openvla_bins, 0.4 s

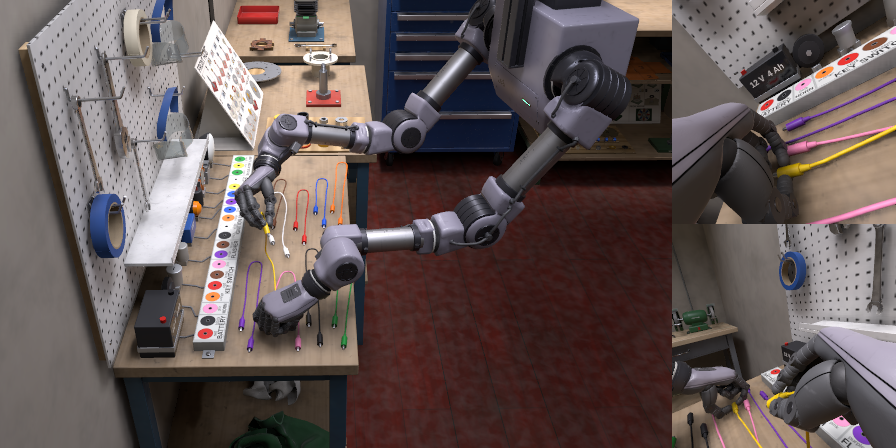R -158 -6 1546, 30 92 -23, -76 8 -64, 3, tips 15 38 124, 21 56 125, 5 56 125, -12 43 56, -28 40 51. L -129 224 1451, -21 81 54, 94 1 34, 2, tips 15 -33 108, 22 -56 110, 5 -43 74, -11 -40 66, -27 -38 59. Base. Camera 1000, 0 -83 -56

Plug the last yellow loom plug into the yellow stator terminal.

128 128 128 128 128 128 0 128 128 128 128 128 128 128 128 128 128 128 128 128 128 128 128 114 119 128 128 128 1 128 123 127 128 131 126 128 128 124 128 128 124 128 128 125 128 128 128
